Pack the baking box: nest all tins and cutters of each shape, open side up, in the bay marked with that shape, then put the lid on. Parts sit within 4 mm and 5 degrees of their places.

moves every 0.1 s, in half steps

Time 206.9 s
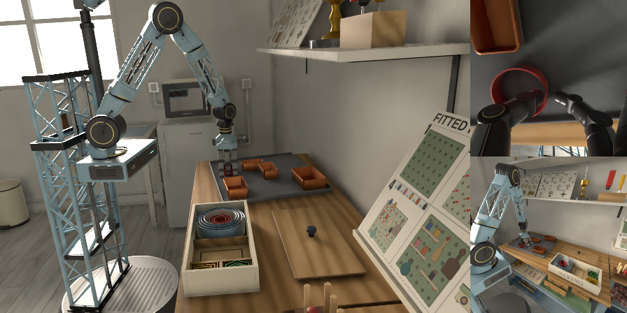C517 R483640647500600501504501400013t500481676i530622659m500517678r470624657e436471611

hold
Rt500504500i500503497m500497500
Rt500505500m500496500
Rt500505500
Rt500505500i500503497m500496500
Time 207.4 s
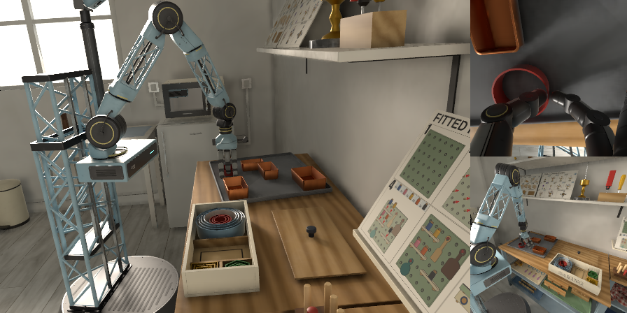C517 R483640647500600501504501400004t500486676i530621660m500513678r470624657e436471611

Rt500505500m500496500
Rt500505500m500496500
R500488500t500501500m500499500
R500470500t500504498i500503498m500493497r500498502
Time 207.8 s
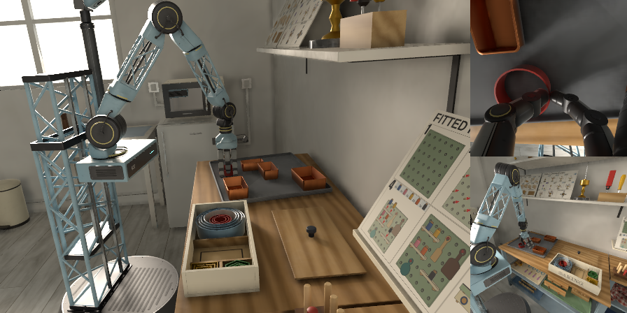C517 R483638647500600501504501400000t500488677i530621660m500512678r470624657e435471611

R500450496t500508496i500499501m500487494r500495504
R499436486498500500500t500511494i500494505m500483492r500493506
R496440464498502500500i500492506r500492506
R494458436496502500500t500511495i500491507m500483492r500492506
